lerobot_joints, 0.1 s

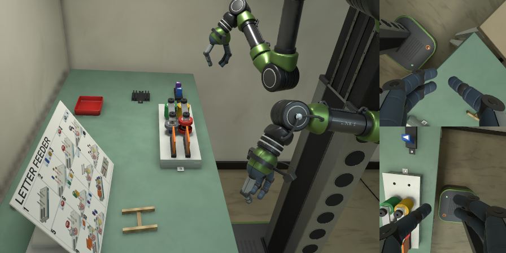R joints 70 -15 137 42 -109 118, 235 -439 257, 0 0 -100, -98 -21 0, 34, tips 0 -26 145, 12 24 146, -12 25 146. L joints -3 -45 140 -28 -66 -134, 239 262 178, 0 0 -100, 78 62 0, 17, tips 0 17 145, 12 -17 147, -12 -16 146. Torso joints 758. Base. Camera 513 828 773, -12 -82 -55, -99 9 9
{"right_j1.pos": 69.7, "right_j2.pos": -14.7, "right_j3.pos": 137.1, "right_j4.pos": 42.3, "right_j5.pos": -109.3, "right_j6.pos": 117.8, "right_grip.pos": 27, "right_thumb_x.pos": 0.0, "right_thumb_y.pos": -26.3, "right_thumb_z.pos": 145.3, "right_index_x.pos": 11.5, "right_index_y.pos": 24.3, "right_index_z.pos": 146.1, "right_middle_x.pos": -11.5, "right_middle_y.pos": 24.6, "right_middle_z.pos": 146.3, "left_j1.pos": -2.8, "left_j2.pos": -45.1, "left_j3.pos": 140.3, "left_j4.pos": -27.8, "left_j5.pos": -65.8, "left_j6.pos": -133.8, "left_grip.pos": 13, "left_thumb_x.pos": 0.0, "left_thumb_y.pos": 17.2, "left_thumb_z.pos": 145.5, "left_index_x.pos": 11.5, "left_index_y.pos": -16.9, "left_index_z.pos": 146.6, "left_middle_x.pos": -11.5, "left_middle_y.pos": -16.3, "left_middle_z.pos": 146.4, "t1.pos": 757.7, "forward.pos": 0.0, "left.pos": 0.0, "turn_left.pos": 0.0}

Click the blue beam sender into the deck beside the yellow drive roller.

{"right_j1.pos": 69.7, "right_j2.pos": -15.0, "right_j3.pos": 137.6, "right_j4.pos": 42.4, "right_j5.pos": -109.4, "right_j6.pos": 117.8, "right_grip.pos": 27, "right_thumb_x.pos": 0.0, "right_thumb_y.pos": -25.5, "right_thumb_z.pos": 145.5, "right_index_x.pos": 11.5, "right_index_y.pos": 23.8, "right_index_z.pos": 146.0, "right_middle_x.pos": -11.5, "right_middle_y.pos": 24.1, "right_middle_z.pos": 146.2, "left_j1.pos": -1.9, "left_j2.pos": -45.3, "left_j3.pos": 140.3, "left_j4.pos": -27.3, "left_j5.pos": -65.1, "left_j6.pos": -134.6, "left_grip.pos": 14, "left_thumb_x.pos": 0.0, "left_thumb_y.pos": 17.1, "left_thumb_z.pos": 145.5, "left_index_x.pos": 11.5, "left_index_y.pos": -17.1, "left_index_z.pos": 147.1, "left_middle_x.pos": -11.5, "left_middle_y.pos": -16.6, "left_middle_z.pos": 146.5, "t1.pos": 757.7, "forward.pos": 0.5, "left.pos": -0.7, "turn_left.pos": 0.0}
